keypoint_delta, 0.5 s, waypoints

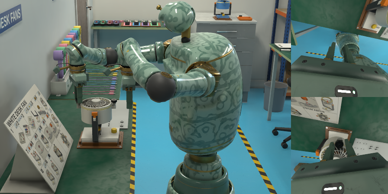R -280 618 1711, 0 100 0, -40 0 91, 33. L -55 565 1513, 1 100 1, 1 -1 100, 26. Base. Camera 807, 0 33 94, 100 -1 0

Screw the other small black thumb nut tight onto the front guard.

R499501500488499530513499469 L500500500 B500500500
